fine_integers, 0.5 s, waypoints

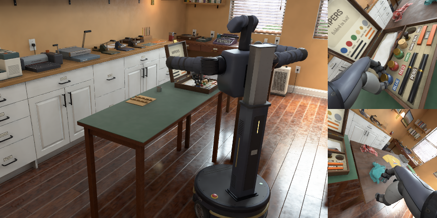R 520 -399 983, 17 -3 -98, 97 -16 18, 39, tips 15 20 124, 24 74 126, 7 74 125, -10 40 66, -21 39 59. L 557 5 845, 1 0 -100, -100 -1 -1, 18, tips 15 -29 124, 24 -62 125, 6 -61 125, -10 -43 56, -22 -42 51. Base. Camera -1413 1160 1510, 85 -37 -37, -39 -92 3
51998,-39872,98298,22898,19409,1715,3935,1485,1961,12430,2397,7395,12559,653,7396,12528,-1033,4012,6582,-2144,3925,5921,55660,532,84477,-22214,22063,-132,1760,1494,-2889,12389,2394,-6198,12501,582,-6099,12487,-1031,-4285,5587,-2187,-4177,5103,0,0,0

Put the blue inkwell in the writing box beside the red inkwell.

51950,-39824,98298,22896,19408,1715,3828,1517,2048,12434,2393,7358,12556,649,7356,12522,-1041,4013,6574,-2158,3947,5859,55657,533,84524,-22290,21983,-112,2937,1508,-2210,12412,2393,-6918,12552,585,-6907,12514,-1006,-4231,5609,-2133,-4117,5160,-1,2,-15
